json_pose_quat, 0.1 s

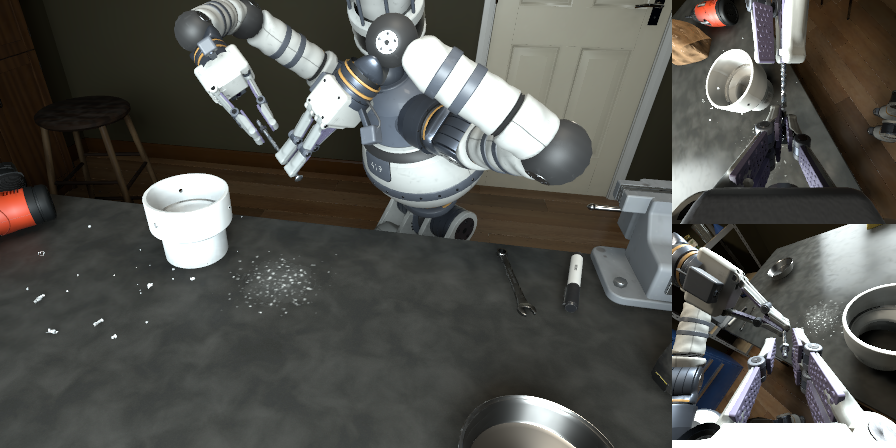R 433 126 175, -10 86 -50, 87 -17 -46, 20. L 419 205 141, 47 -40 -79, -88 -31 -36, 5. Camera 738 812 460, -46 -70 -54, -84 55 0
{"right": {"position": [0.433, 0.126, 0.175], "rotation": [0.451, -0.732, -0.463, -0.218], "gripper": 0.020}, "left": {"position": [0.419, 0.205, 0.141], "rotation": [0.013, 0.742, -0.585, 0.327], "gripper": 0.005}}

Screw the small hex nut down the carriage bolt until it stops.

{"right": {"position": [0.433, 0.126, 0.174], "rotation": [0.375, -0.576, -0.646, -0.332]}, "left": {"gripper": 0.000}}
